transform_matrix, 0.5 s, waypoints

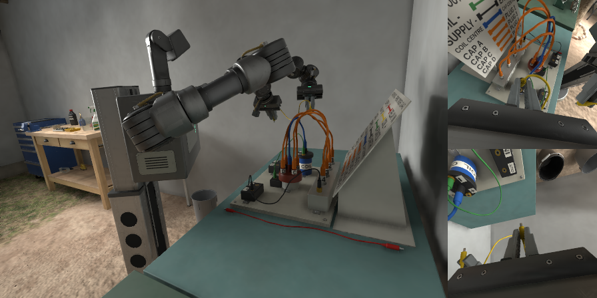R 478 241 1074, 35 61 -71, -87 50 0, 10. L 635 204 1099, -19 -69 -70, -97 26 0, 10. Base. Camera 289 -859 1237, -5 96 -26, 100 2 -9
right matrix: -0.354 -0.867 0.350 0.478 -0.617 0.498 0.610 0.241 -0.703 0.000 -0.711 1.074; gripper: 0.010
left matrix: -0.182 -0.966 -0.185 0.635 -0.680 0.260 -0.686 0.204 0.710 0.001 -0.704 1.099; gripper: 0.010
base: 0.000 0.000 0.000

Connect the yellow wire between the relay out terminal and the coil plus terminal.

right matrix: -0.354 -0.867 0.351 0.485 -0.616 0.498 0.610 0.235 -0.704 0.000 -0.710 0.929; gripper: 0.000
left matrix: -0.183 -0.966 -0.182 0.625 -0.681 0.259 -0.685 0.199 0.709 -0.001 -0.705 0.992; gripper: 0.000
